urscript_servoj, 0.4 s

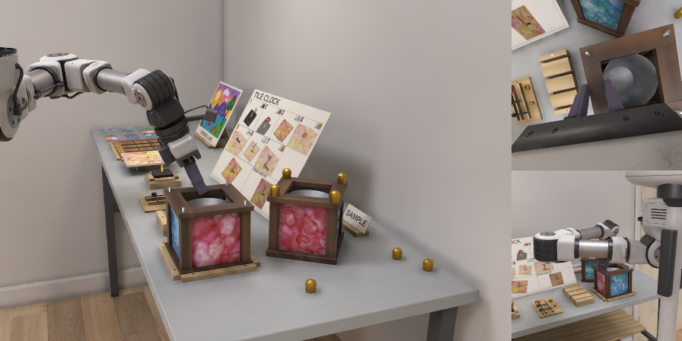R joints -50 93 87 141 107 81 -70, 605 -144 141, 36 -16 -92, -40 -92 0, 29. Torso joints 622. Base. Camera -59 -1013 504, 66 69 -29, 73 -69 1
servoj([-0.8706, 1.6304, 1.5108, 2.4641, 1.8631, 1.4118, -1.2155])
rq_move(188)
set_torso([0.622])
set_base([0.000, 0.000, 0.0000])

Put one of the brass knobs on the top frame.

servoj([-0.8706, 1.6299, 1.5099, 2.4622, 1.8589, 1.4121, -1.2147])
rq_move(158)
set_base([0.000, 0.000, 0.0001])
